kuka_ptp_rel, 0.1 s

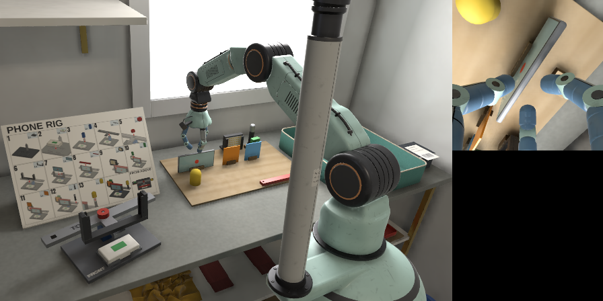R joints -8 55 62 -1 58 8, 637 87 108, 0 0 -100, 100 1 0, 30, tips 0 -23 147, 20 12 147, -20 12 147. Torso joints 308. Base. Camera -467 620 772, 75 -45 -48, -47 -88 8

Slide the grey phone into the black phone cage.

PTP_REL {A1 0.02, A2 -0.02, A3 0.02, A4 0.22, A5 -0.06, A6 -0.08}
GRIP(29.8)
